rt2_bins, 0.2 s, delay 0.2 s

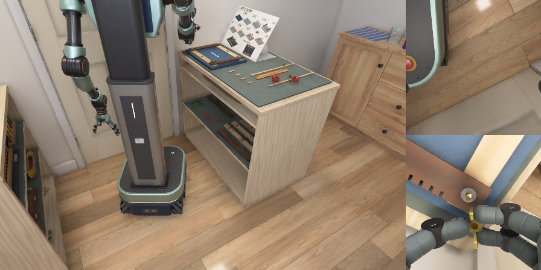R 611 -238 878, 1 0 -100, -90 44 -1, 4, tips 0 -12 129, 12 8 131, -12 9 131. L 80 286 488, 0 6 -100, 3 100 6, 126, tips 0 75 145, 12 -74 147, -12 -74 147. Base. Camera -1184 -337 1480, 78 0 -62, 1 -100 0

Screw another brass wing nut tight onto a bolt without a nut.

0 127 125 123 127 127 128 255 128 128 128 128 128 128 128 128 128 128 128 128 128 128 128 0 128 128 128 128 128 128 128 128 128 128 128 128
